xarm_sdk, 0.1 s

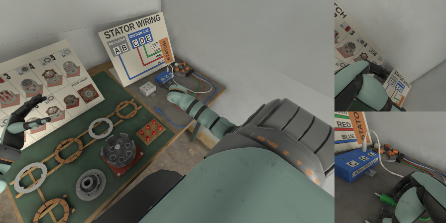R 463 -450 -2, 47 6 -88, 13 -99 0, 9, tips 14 24 90, 14 55 92, 5 36 62. L 470 44 286, -4 -98 17, -99 6 10, 81, tips 13 10 103, 18 -89 104, 3 -89 105. Base. Camera 85 -48 633, 40 -39 -83, -65 -76 5
right.set_servo_cartesian([463.4, -450.3, -1.5, 179.9, -28.1, 7.3])
right.set_gripper_position(90)
right.move_thumb(14.3, 24.4, 90.2)
right.move_index(14.5, 54.7, 91.8)
right.move_middle(5.2, 36.4, 62.2)
left.set_servo_cartesian([469.9, 43.6, 285.7, 30.0, -78.4, 56.9])
left.set_gripper_position(850)
left.move_thumb(12.7, 10.3, 103.3)
left.move_index(17.8, -89.0, 104.3)
left.move_middle(3.4, -89.5, 105.3)
base.move(0.0, 0.0, 0.0)

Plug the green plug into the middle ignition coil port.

right.set_servo_cartesian([463.5, -449.9, -2.2, 179.9, -27.9, 7.4])
right.set_gripper_position(79)
right.move_thumb(14.8, 26.4, 90.2)
right.move_index(14.9, 52.4, 91.9)
right.move_middle(5.2, 36.6, 61.7)
left.set_servo_cartesian([470.1, 43.4, 285.6, 29.7, -78.4, 57.2])
base.move(0.1, 0.1, 0.0)
